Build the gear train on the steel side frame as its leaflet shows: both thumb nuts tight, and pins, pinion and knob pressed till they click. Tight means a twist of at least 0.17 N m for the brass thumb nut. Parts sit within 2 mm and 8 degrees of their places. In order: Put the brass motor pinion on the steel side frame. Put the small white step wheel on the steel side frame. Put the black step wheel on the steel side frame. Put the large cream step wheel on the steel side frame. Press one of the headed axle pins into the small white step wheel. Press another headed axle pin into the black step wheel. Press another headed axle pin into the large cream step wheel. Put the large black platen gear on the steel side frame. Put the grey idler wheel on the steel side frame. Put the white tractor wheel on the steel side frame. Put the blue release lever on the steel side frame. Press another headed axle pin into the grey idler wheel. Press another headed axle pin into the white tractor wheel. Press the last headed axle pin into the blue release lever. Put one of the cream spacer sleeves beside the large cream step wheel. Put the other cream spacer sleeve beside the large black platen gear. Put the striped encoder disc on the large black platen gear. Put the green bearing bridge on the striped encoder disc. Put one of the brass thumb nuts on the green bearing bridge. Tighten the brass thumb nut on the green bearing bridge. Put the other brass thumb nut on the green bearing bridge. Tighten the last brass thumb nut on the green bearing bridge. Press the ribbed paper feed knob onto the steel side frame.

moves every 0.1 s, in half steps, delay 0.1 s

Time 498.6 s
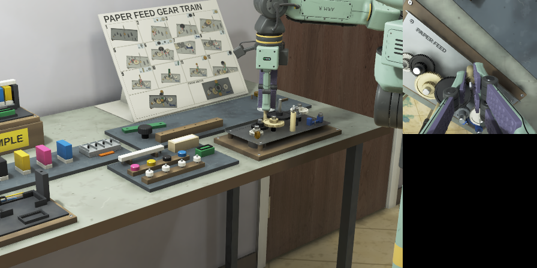C520 R542621649500600500518500598010e631572659

hold
hold
hold
hold
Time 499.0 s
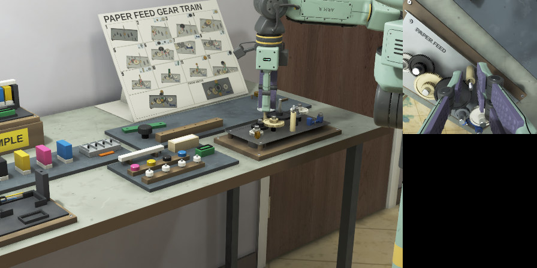C520 R542622649500600500518500598023e631573659

hold
R500490500
R499472502
R500448508
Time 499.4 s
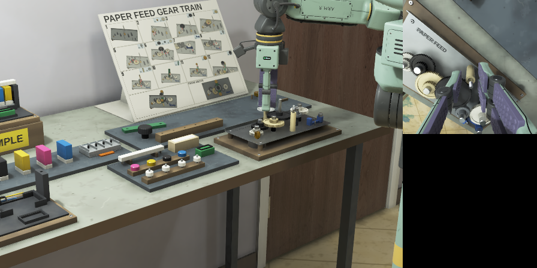C520 R542620649500600500518500598024e631572659

R503426518498498499500
R505426539500496500503
R505440564500496500500
R507470584500494500500
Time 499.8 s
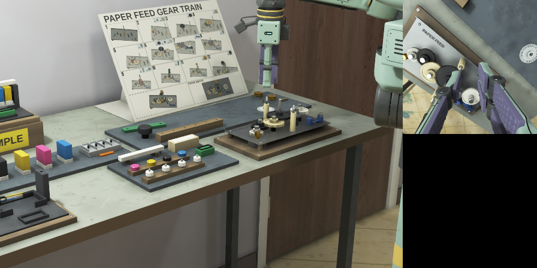C520 R542605655500600500516500599025e630567657

R509500593500492500500
R510524597500492500500
R511536593501494498500e498514506
R509550586503494499500e502504501
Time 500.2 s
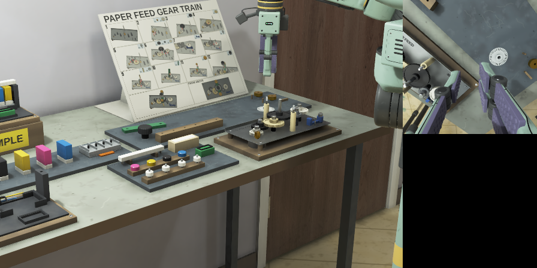C520 R544606675500600499511501599027e629570659

R509564572e503518505
R508576557502496501500e506532508
R504578535e508538509
R501568517
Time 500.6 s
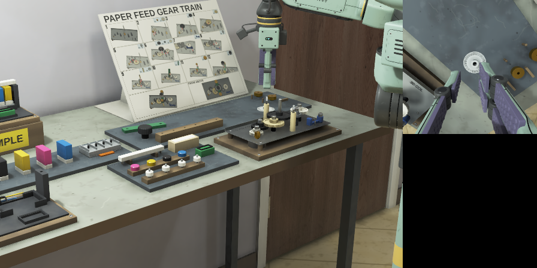C520 R546620689500600499508501600027e629574660

R501548504
R500528500
R500512500
hold
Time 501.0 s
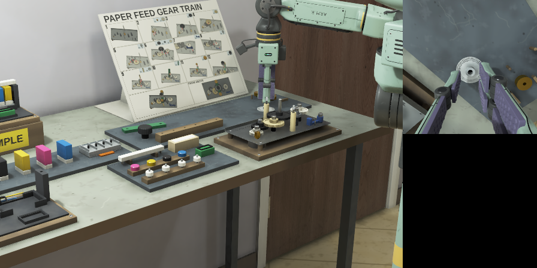C520 R546629690500600499508501600027e630579661

R500500500
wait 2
R500510500
R500522500
R500526500
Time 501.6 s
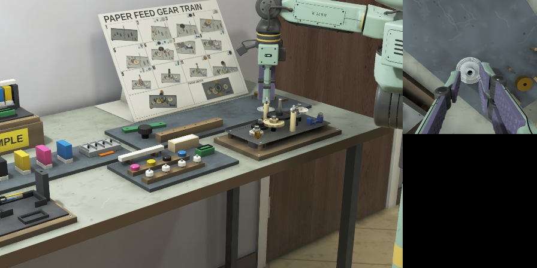C520 R546629690500600500508500600027e631579661

R501520498
R501512498
R500504500
hold
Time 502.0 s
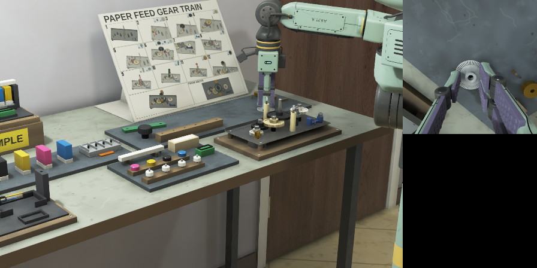C520 R546634690500600500508500600027e631581661

R500500500500500500473
R500500500
hold
hold
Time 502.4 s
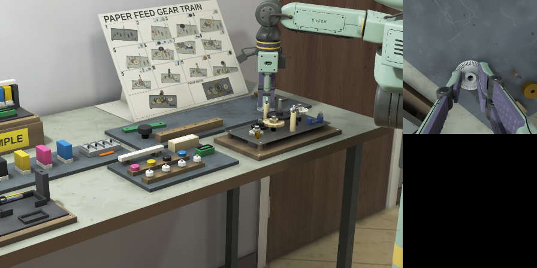C520 R546634690500600500508500600020e631581661

hold
hold
R500496500
R501478498500498500500
